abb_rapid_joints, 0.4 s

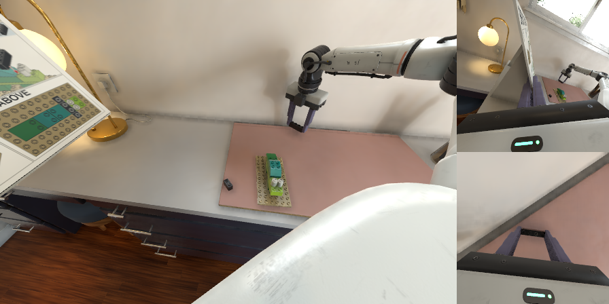R joints -49 113 35 80 -82 76 -95, 463 -568 53, 3 -17 -98, -98 -18 0, 62. L joints 106 121 -65 123 153 -64 -7, 317 329 385, 66 -72 -22, -56 -66 50, 3. Torso joints 269. Base. Camera 140 -41 440, 61 -36 -71, -50 -86 0
T_ROB_R: MoveAbsJ [-48.8,113.2,34.9,79.7,-82.2,76.3,-94.5], vmax, fine, tool0;
T_ROB_R: g_MoveTo 62.4;
T_ROB_L: MoveAbsJ [105.6,121.3,-65.3,122.8,153.3,-63.6,-6.9], vmax, fine, tool0;
T_ROB_L: g_MoveTo 2.7;
Set_torso [268.6];
Set_base [0.0,0.0,0.0];

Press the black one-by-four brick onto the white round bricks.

T_ROB_R: MoveAbsJ [-42.6,113.3,37.8,79.0,-82.0,85.3,-94.9], vmax, fine, tool0;
T_ROB_R: g_MoveTo 52.8;
T_ROB_L: MoveAbsJ [106.1,121.8,-66.1,123.0,153.8,-63.1,-7.7], vmax, fine, tool0;
T_ROB_L: g_MoveTo 0.2;
